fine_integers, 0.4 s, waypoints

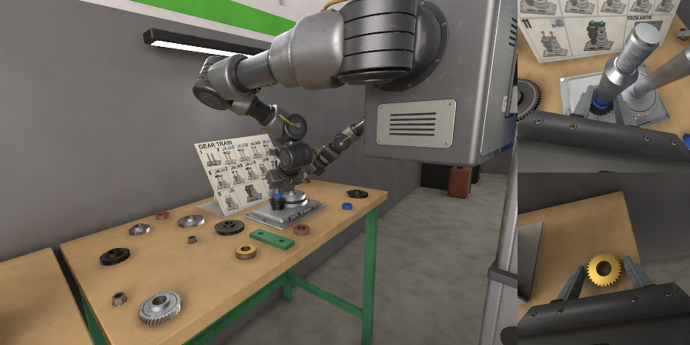R 777 -335 18, 69 15 -71, 22 -98 0, 69. L 520 72 91, 68 -20 -71, -29 -96 0, 35. Base. Camera -150 630 358, 79 -57 -22, -60 -80 -6
77706,-33538,1850,-28104,-3103,-11685,6853,51990,7156,9077,27731,-4053,11516,3519,0,0,0

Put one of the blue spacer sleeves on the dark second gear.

77714,-33523,1869,-28106,-3104,-11688,2853,51958,7156,9045,27708,-4055,11534,5115,13,7,3
